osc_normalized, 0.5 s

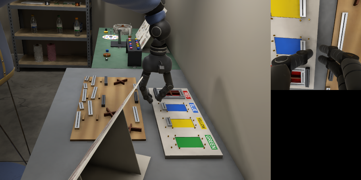R 836 -24 64, 0 0 -100, -98 -18 0, 13, tips 0 -19 177, 15 17 178, -15 17 178. Base. Camera 855 -1009 561, -9 90 -43, 99 12 4

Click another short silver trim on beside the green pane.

[-0.344, 0.627, 0.001, 0.006, 0.011, 0.012, 0.83, 0.000, 0.000, 0.000, 0.000, 0.000, 0.000, 0.000, 0.000, 0.000, 0.000, 0.000, 0.000]
